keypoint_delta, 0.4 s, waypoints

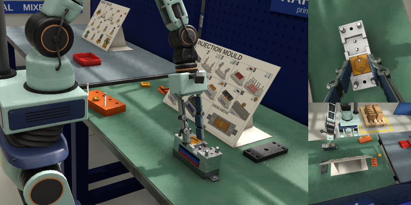R 150 459 878, 19 94 -29, -84 0 -54, 38. Base. Camera 548, 3 39 92, 100 -8 0

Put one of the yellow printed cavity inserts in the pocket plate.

R500500501509500505492500494 B500500500
